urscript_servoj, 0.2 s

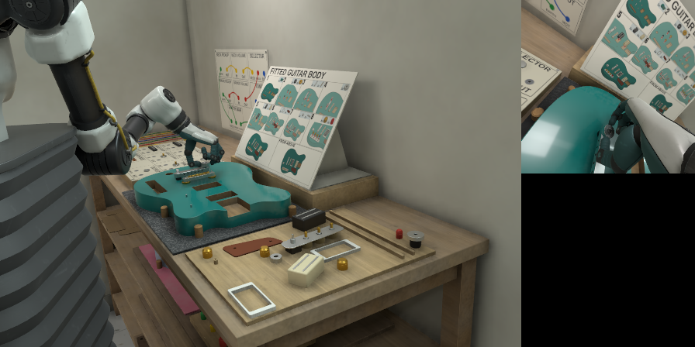R joints 23 -3 74 -37 -85 69, 521 -306 908, 0 0 -100, 35 -94 0, 13, tips 19 28 106, 17 67 107, 6 45 69, -10 42 62, -22 40 56. Torso joints 457. Base. Camera -728 -536 1272, 95 6 -30, 4 -100 -7
servoj([0.4097, -0.0469, 1.2997, -0.6504, -1.4765, 1.2072])
rq_move(222)
set_thumb([0.019, 0.028, 0.106])
set_index([0.017, 0.067, 0.107])
set_middle([0.006, 0.045, 0.069])
set_ring([-0.010, 0.042, 0.062])
set_little([-0.022, 0.040, 0.056])
set_torso([0.457])
set_base([0.000, 0.000, 0.0000])

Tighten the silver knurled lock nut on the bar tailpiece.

servoj([0.4103, -0.0467, 1.2993, -0.6499, -1.4775, 1.2072])
rq_move(224)
set_thumb([0.007, 0.029, 0.106])
set_index([0.028, 0.065, 0.107])
set_middle([0.006, 0.045, 0.068])
set_little([-0.021, 0.040, 0.056])
set_base([0.000, 0.000, 0.0001])
